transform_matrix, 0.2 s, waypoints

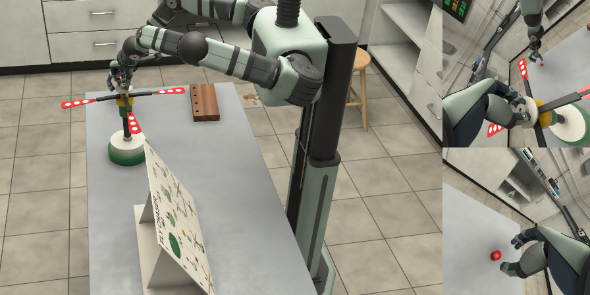R 538 -512 54, -1 0 -100, 85 -53 -1, 38, tips 12 14 104, 20 65 105, 6 64 105, -8 33 55. L 528 -172 287, 2 1 -100, -45 89 0, 13, tips 12 -19 105, 20 -44 105, 5 -47 106, -8 -36 47. Base. Camera 588 1469 1292, -19 -77 -61, -98 21 4
right matrix: 0.533 0.846 -0.007 0.538 0.846 -0.533 0.004 -0.512 0.000 -0.009 -1.000 0.054; gripper: 0.038; thumb: 0.012 0.014 0.104; index: 0.020 0.065 0.105; middle: 0.006 0.064 0.105; ring: -0.008 0.033 0.055
left matrix: -0.891 -0.453 0.022 0.528 -0.453 0.892 0.009 -0.172 -0.024 -0.002 -1.000 0.287; gripper: 0.013; thumb: 0.012 -0.019 0.105; index: 0.020 -0.044 0.105; middle: 0.005 -0.047 0.106; ring: -0.008 -0.036 0.047
base: 0.000 0.000 0.000

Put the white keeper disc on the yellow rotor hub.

right matrix: 0.533 0.846 -0.007 0.538 0.846 -0.533 0.004 -0.511 0.000 -0.008 -1.000 0.055; thumb: 0.013 0.013 0.104; ring: -0.008 0.033 0.056
left matrix: -0.891 -0.453 0.022 0.528 -0.453 0.891 0.008 -0.172 -0.023 -0.003 -1.000 0.283; gripper: 0.000; thumb: 0.011 -0.032 0.102; index: 0.019 -0.042 0.104; middle: 0.004 -0.036 0.100; ring: -0.008 -0.037 0.047
